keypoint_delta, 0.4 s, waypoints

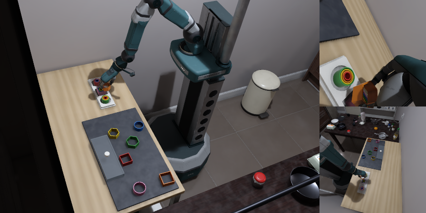R -147 1397 1414, -15 97 21, -80 0 -60, 26, tips 15 17 124, 15 73 126, 7 44 68. Base. Camera 2287, 9 73 67, 99 -12 0

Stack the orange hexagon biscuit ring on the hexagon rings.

R437515580498499493517499521t500504499i500496499m500500500 B500500500
